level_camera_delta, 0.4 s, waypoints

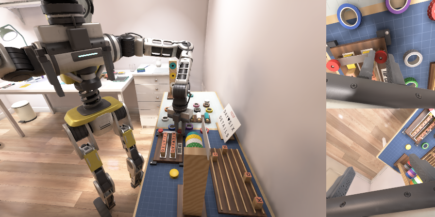R -186 116 336, 0 100 0, 70 0 71, 110. L 58 471 582, 0 100 0, 85 0 -52, 23. Base. Camera 526, -3 51 86, 100 5 0

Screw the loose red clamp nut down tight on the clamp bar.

R500500500 L500500500501590500477 B500500500
